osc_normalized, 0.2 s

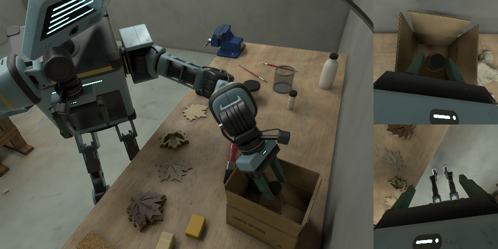R 365 13 239, 0 0 -100, 0 -100 0, 110. L 712 441 154, 50 28 -82, 50 -87 0, 56. Camera 1049 144 751, -73 19 -66, 33 94 -9

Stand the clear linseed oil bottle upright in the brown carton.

[0.000, 0.000, 0.000, 0.000, 0.000, 0.000, -1.00, -0.028, -0.014, 0.132, 0.000, 0.000, 0.000, -0.01]
